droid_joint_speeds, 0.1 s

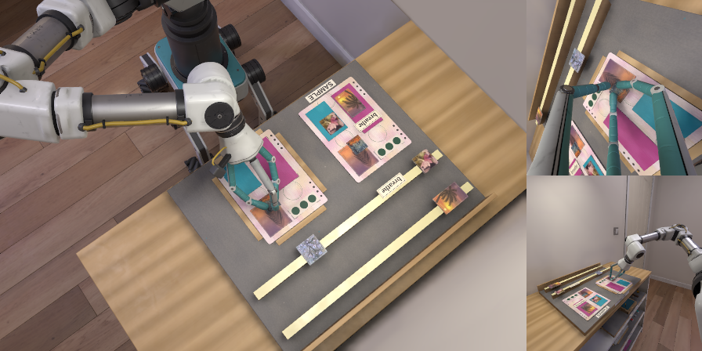R joints 149 47 -117 122 -103 65 73, 649 -125 39, 61 6 -79, -79 -8 -61, 14, tips 0 -15 200, 13 4 199, -12 4 198. Torso joints 113. Base. Camera 860 -271 997, -27 16 -95, 52 85 0

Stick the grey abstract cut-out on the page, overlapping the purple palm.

[0.01, 0.00, 0.01, -0.02, 0.02, 0.00, -0.02, 0.88, 0.000, 0.000, 0.000, 0.000, 0.011, 0.001, 0.000, 0.000, 0.000, 0.000, 0.000, 0.000, 0.00]
